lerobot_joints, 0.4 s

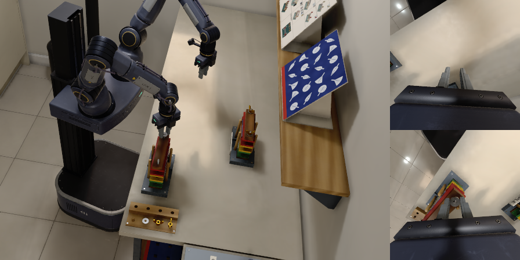R joints 2 23 11 112 -31 53 59, 410 -189 197, -1 0 -100, 50 87 0, 25. L joints 6 21 16 105 -29 62 10, 430 202 242, 0 0 -100, 26 96 0, 24. Torso joints 569. Base. Camera 822 -1353 1535, -16 67 -72, 92 36 13
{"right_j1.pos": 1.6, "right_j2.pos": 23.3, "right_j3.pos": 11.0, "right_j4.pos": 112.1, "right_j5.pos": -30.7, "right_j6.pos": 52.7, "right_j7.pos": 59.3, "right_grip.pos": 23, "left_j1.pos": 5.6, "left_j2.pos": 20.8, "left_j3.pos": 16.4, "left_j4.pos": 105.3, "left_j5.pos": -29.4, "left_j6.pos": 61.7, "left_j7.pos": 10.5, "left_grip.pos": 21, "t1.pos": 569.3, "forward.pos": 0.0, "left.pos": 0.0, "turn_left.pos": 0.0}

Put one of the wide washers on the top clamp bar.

{"right_j1.pos": 1.6, "right_j2.pos": 24.7, "right_j3.pos": 10.3, "right_j4.pos": 112.9, "right_j5.pos": -31.7, "right_j6.pos": 50.5, "right_j7.pos": 60.1, "right_grip.pos": 13, "left_j1.pos": 5.6, "left_j2.pos": 20.8, "left_j3.pos": 16.4, "left_j4.pos": 105.3, "left_j5.pos": -29.4, "left_j6.pos": 61.7, "left_j7.pos": 10.5, "left_grip.pos": 21, "t1.pos": 569.3, "forward.pos": 0.0, "left.pos": 0.0, "turn_left.pos": 0.0}
